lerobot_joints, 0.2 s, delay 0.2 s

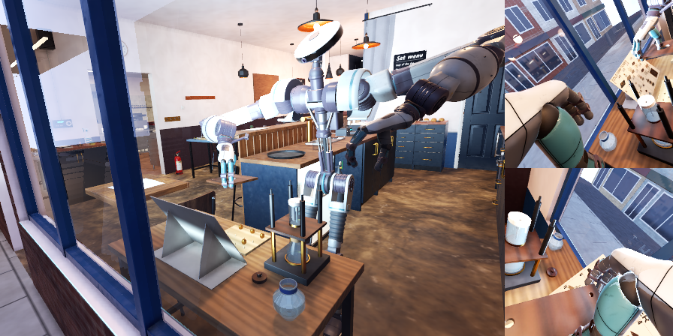R joints 66 64 -67 130 54 -57 30, 544 -154 1034, 5 3 -100, 79 62 6, 75, tips 22 8 153, 34 105 155, 8 102 154. L joints 34 109 -39 128 129 -21 -40, 487 393 1155, 19 -17 -97, -74 63 -25, 68, tips 21 -14 153, 34 -102 155, 9 -102 154. Torso joints 553. Base. Camera 1310 658 1338, -73 -65 -22, -65 76 -6
{"right_j1.pos": 65.8, "right_j2.pos": 63.8, "right_j3.pos": -67.4, "right_j4.pos": 129.9, "right_j5.pos": 53.8, "right_j6.pos": -56.5, "right_j7.pos": 30.1, "right_grip.pos": 63, "right_thumb_x.pos": 21.8, "right_thumb_y.pos": 7.6, "right_thumb_z.pos": 153.1, "right_index_x.pos": 34.2, "right_index_y.pos": 104.9, "right_index_z.pos": 154.5, "right_middle_x.pos": 8.1, "right_middle_y.pos": 101.6, "right_middle_z.pos": 154.4, "left_j1.pos": 33.7, "left_j2.pos": 109.0, "left_j3.pos": -38.9, "left_j4.pos": 127.6, "left_j5.pos": 129.1, "left_j6.pos": -20.7, "left_j7.pos": -40.3, "left_grip.pos": 57, "left_thumb_x.pos": 21.3, "left_thumb_y.pos": -14.0, "left_thumb_z.pos": 153.2, "left_index_x.pos": 33.6, "left_index_y.pos": -102.0, "left_index_z.pos": 154.6, "left_middle_x.pos": 8.7, "left_middle_y.pos": -102.2, "left_middle_z.pos": 154.5, "t1.pos": 553.4, "forward.pos": 0.0, "left.pos": 0.0, "turn_left.pos": 0.0}

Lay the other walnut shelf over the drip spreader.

{"right_j1.pos": 70.1, "right_j2.pos": 51.3, "right_j3.pos": -68.1, "right_j4.pos": 129.6, "right_j5.pos": 51.9, "right_j6.pos": -66.9, "right_j7.pos": 35.7, "right_grip.pos": 51, "right_thumb_x.pos": 21.7, "right_thumb_y.pos": 24.6, "right_thumb_z.pos": 152.5, "right_index_x.pos": 32.6, "right_index_y.pos": 97.5, "right_index_z.pos": 153.9, "right_middle_x.pos": 8.5, "right_middle_y.pos": 93.6, "right_middle_z.pos": 152.8, "left_j1.pos": 33.6, "left_j2.pos": 108.8, "left_j3.pos": -39.0, "left_j4.pos": 127.5, "left_j5.pos": 129.1, "left_j6.pos": -20.6, "left_j7.pos": -40.4, "left_grip.pos": 57, "left_thumb_x.pos": 21.3, "left_thumb_y.pos": -14.1, "left_thumb_z.pos": 153.3, "left_index_x.pos": 33.6, "left_index_y.pos": -102.2, "left_index_z.pos": 154.6, "left_middle_x.pos": 8.6, "left_middle_y.pos": -102.2, "left_middle_z.pos": 154.5, "t1.pos": 554.2, "forward.pos": -0.1, "left.pos": 0.0, "turn_left.pos": 0.0}
